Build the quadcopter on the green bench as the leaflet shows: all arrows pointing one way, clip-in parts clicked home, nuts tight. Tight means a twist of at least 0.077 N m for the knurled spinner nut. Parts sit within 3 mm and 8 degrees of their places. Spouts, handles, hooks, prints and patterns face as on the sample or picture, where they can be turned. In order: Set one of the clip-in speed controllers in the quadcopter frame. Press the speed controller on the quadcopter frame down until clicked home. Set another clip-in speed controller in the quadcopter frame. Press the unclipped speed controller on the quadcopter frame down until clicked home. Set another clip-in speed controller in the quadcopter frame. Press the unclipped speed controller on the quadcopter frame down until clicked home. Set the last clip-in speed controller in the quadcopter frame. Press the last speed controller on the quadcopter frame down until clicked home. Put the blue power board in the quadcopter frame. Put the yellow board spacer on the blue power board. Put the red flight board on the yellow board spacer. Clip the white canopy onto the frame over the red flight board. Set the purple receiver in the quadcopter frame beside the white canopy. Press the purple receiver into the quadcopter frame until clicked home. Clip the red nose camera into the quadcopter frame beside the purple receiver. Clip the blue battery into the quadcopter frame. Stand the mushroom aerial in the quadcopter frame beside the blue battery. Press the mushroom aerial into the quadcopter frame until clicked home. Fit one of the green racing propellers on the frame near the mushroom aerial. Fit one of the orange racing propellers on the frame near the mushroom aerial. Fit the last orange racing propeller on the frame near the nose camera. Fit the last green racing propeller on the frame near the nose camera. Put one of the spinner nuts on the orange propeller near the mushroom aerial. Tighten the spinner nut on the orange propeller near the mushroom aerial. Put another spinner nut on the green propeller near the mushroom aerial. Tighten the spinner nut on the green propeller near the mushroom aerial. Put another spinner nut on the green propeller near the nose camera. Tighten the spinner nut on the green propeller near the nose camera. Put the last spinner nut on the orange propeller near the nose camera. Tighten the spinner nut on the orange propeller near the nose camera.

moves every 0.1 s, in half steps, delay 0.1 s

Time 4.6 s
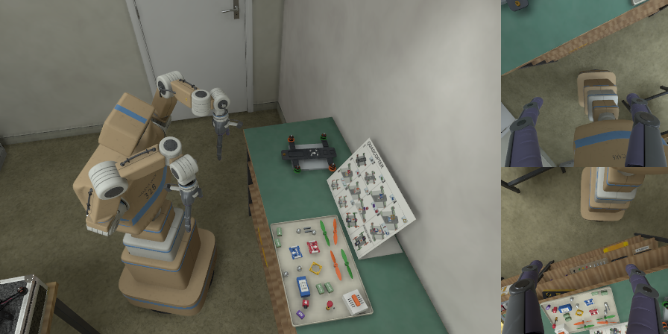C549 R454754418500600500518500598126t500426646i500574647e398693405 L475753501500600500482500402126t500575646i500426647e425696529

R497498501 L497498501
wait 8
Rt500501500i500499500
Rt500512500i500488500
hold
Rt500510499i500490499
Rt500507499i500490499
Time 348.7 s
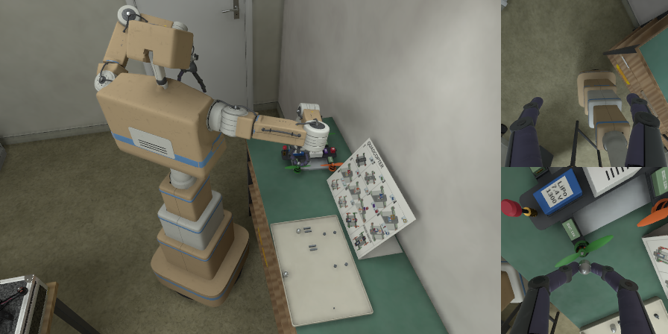C549 R560797515500600499591500459014t500485646i500515646e560708466 L428753604500600500591500459126t500575646i500426647e377663595

R498508503
R498500499500500500500
hold
hold
R496498500500498500500
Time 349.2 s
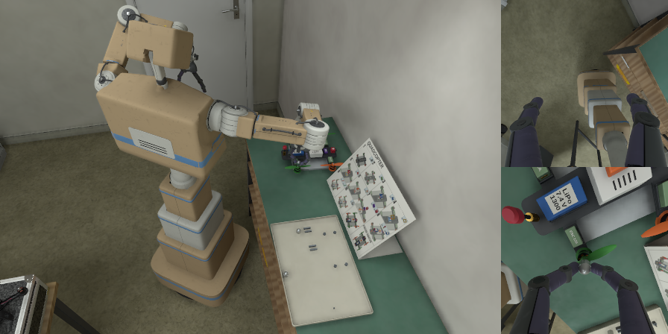C549 R560799517500600500592500461014t500485646i500515646e561709469 L428753604500600500591500459126t500575646i500426647e377663595

R496498500500490500500
R496498500500480500500
R497496498500474500500
R497498498500474500500
R498500499500474500500
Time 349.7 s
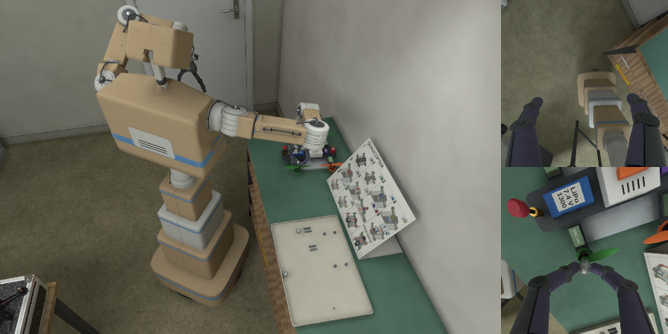C549 R560799517500600500596500473014t500485646i500515646e561709469 L428753604500600500591500459126t500575646i500426647e377663595

R498504499500476500500
R497506498500486500500
R496506500
R497506501
R498506499e501496505
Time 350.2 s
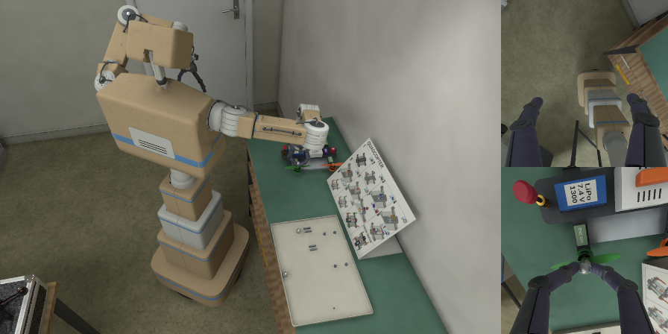C549 R560801517500600499599500488014t500485646i500515646e561710469 L428753604500600500591500459126t500575646i500426647e377663595

hold
R497498501503500499500
hold
hold
R497498501500546500500
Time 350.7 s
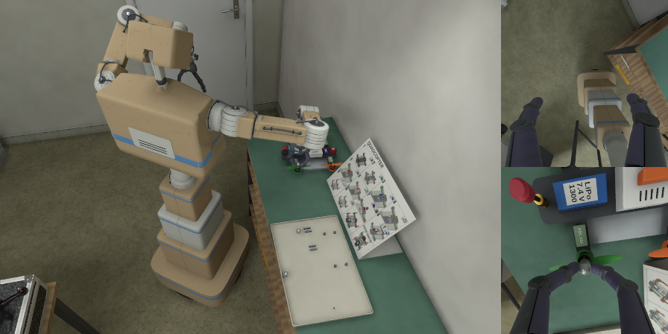C549 R560802517500600500599500488014t500485646i500515646e561709469 L428753604500600500591500459126t500575646i500426647e377663595

R497498501500594500500
R498498499500614500500
R498498499500616500500
R498498499500616500500
R498498499500616500500
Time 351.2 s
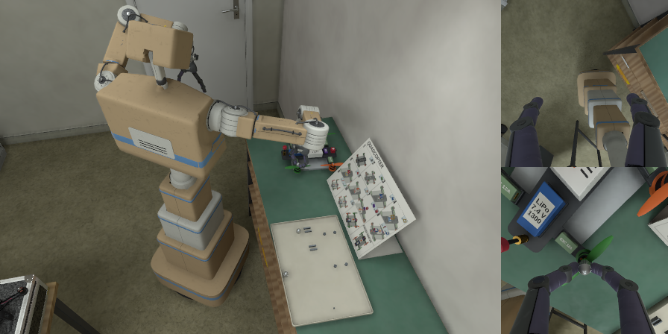C549 R560802517499600500565500424014t500485646i500515646e561710469 L428753604500600500591500459126t500575646i500426647e377663595

R498498499500616500500
R498498499498618499500
R498498499498616499500
R497498498501620498500
R497498498501616498500
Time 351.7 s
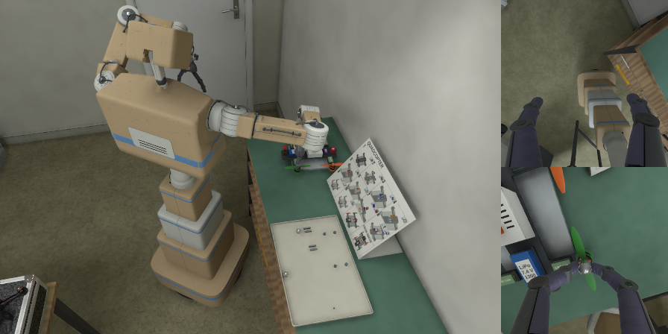C549 R560803517500600500466500406014t500485645i500516646e560711469 L428753604500600500591500459126t500575646i500426647e377663595

R497498498500616500500
R497498498500616500500e501496505
R497498498500618500500
R497498498500616500500
R497498498500618500500
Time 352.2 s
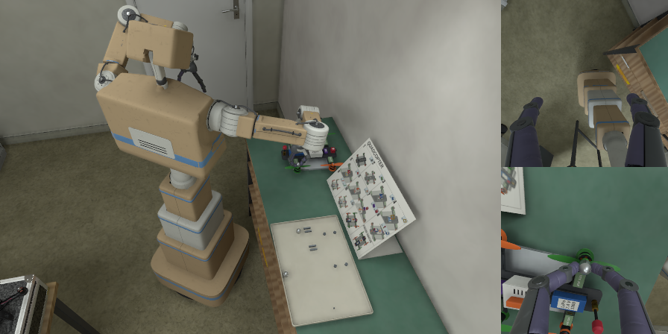C549 R560803517500600500401500483014t500485645i500516646e560711469 L428753604500600500591500459126t500575646i500426647e377663595

R497498498500618500500
R496498500500616500500
R496498500500618500500
R496498500500616500500
R496498500500616500500
